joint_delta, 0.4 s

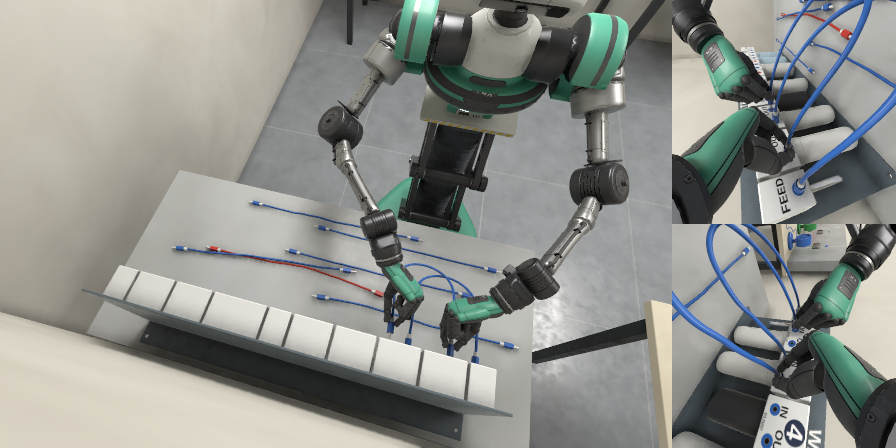R joints 58 28 -48 79 55 -43 -64, 693 -94 207, 75 -11 -65, 17 99 3, 2, tips 16 32 125, 16 55 126, 6 45 62, -10 43 56, -22 42 51. L joints 64 19 -50 64 71 -44 -86, 711 37 206, 77 -3 -64, 4 100 0, 0, tips 17 -38 124, 16 -60 126, 7 -45 63, -10 -43 56, -22 -42 51. Torso joints 303. Base. Camera 891 -154 1022, -43 -14 -89, -27 96 -2

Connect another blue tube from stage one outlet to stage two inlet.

R501493499491489508505498t501517495i502486495r500500500l500500500 L502497501492502502495500t498474488i505529486m500500500r500500500l500500501
